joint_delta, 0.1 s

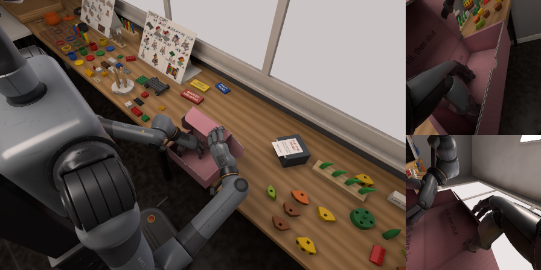R joints -12 20 -5 106 119 -55 -129, 484 -87 992, 72 59 -35, -17 65 74, 70, tips 13 3 123, 28 91 124, 6 89 124, -16 89 121. L joints -2 25 -49 104 5 -47 14, 416 30 818, 1 0 -100, -77 64 -1, 76, tips 16 -1 124, 28 -93 125, 6 -94 125, -17 -93 121. Torso joints 797. Base. Camera 95 -462 1710, 39 48 -79, 78 -63 0

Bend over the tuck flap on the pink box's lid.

R465445506488508534404482t504503501i499491501m500500500r500500500 L504498498486506504498501t501499500i500500500m500496501r500500500 B500500500
